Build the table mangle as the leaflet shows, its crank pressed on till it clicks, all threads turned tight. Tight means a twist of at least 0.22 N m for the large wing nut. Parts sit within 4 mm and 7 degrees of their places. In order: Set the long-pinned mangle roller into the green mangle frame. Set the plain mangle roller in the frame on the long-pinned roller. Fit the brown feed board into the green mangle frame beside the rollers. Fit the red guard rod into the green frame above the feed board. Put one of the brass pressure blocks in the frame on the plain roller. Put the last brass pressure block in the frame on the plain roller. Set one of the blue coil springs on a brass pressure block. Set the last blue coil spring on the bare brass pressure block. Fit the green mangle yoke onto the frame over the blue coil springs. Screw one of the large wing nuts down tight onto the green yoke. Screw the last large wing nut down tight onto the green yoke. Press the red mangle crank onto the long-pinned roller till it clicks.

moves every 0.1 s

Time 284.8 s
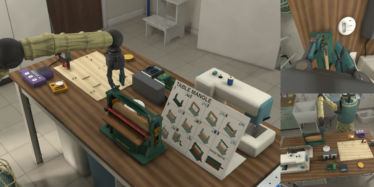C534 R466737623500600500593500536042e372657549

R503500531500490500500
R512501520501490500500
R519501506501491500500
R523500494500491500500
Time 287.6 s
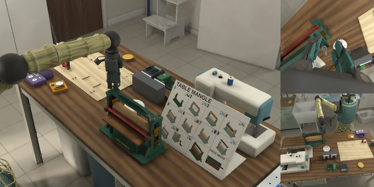C534 R461738620501600500515500599042e377666536

R474500518500491501500
R488500520500490501500
R504500520500490501500
R517500519500490501500
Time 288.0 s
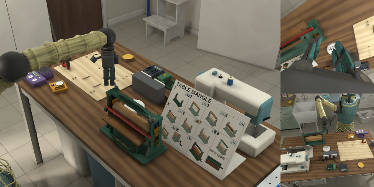C534 R459738628500600500500500600042e378666539

R529500513500490500500e517513521
R536501505501491500500
R533501496501491500500
R525500490500490499500
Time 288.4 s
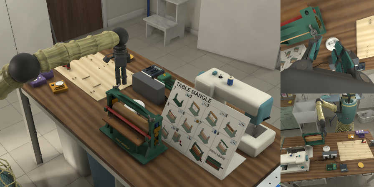C534 R473738629499600500485500599042e385672547

R510499483500490499500
R497500479500490500500
R486500478500491500500e493502471
R480499480500493499500e491500469
